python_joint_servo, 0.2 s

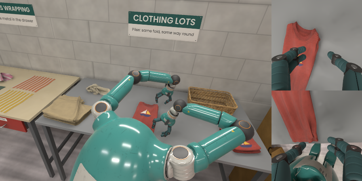R joints 120 61 -75 129 -70 65 -10, 334 -2 96, -17 37 -92, 20 -90 -40, 55, tips 0 -37 146, 12 35 147, -12 35 147. L joints 134 39 -104 62 -75 95 -7, 623 144 97, -2 32 -95, 61 -75 -27, 55, tips 0 37 146, 12 -35 146, -12 -36 146. Torso joints 358. Base. Camera -343 -314 828, 68 51 -52, 62 -78 4
right.servo_j([2.100, 1.063, -1.301, 2.257, -1.230, 1.128, -0.182])
right.gripper.move(0.055)
right.move_thumb(0.000, -0.037, 0.146)
right.move_index(0.012, 0.035, 0.147)
right.move_middle(-0.012, 0.035, 0.147)
left.servo_j([2.344, 0.683, -1.808, 1.075, -1.306, 1.651, -0.115])
left.gripper.move(0.055)
left.move_thumb(0.000, 0.037, 0.146)
left.move_index(0.012, -0.035, 0.146)
left.move_middle(-0.012, -0.036, 0.146)
torso.move(0.358)
base.move(0.000, 0.000, 0.000)

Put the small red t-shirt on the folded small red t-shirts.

right.servo_j([2.181, 1.041, -1.334, 2.213, -1.196, 1.154, -0.049])
right.move_index(0.012, 0.036, 0.147)
right.move_middle(-0.012, 0.036, 0.147)
left.servo_j([2.369, 0.789, -1.785, 1.198, -1.261, 1.628, 0.041])
left.gripper.move(0.056)
left.move_index(0.012, -0.036, 0.147)
torso.move(0.356)
